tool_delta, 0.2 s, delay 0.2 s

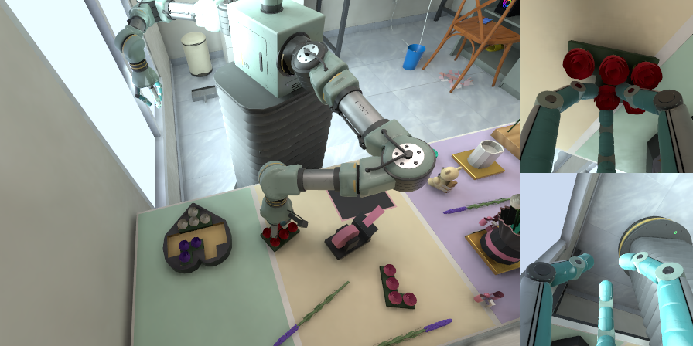R -467 642 898, 0 100 0, 99 0 16, 34, tips 0 -25 147, 22 13 146, -22 12 146. L 9 748 381, 0 100 0, -18 0 -98, 25, tips 0 21 146, 17 -10 146, -18 -10 146. Base. Camera 791, -5 78 62, 100 6 0

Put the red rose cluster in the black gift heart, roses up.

R500500500500500500501t500500500i500500500m500500500 L474511453500500547484t500495498i492505496m507504497 B500500500
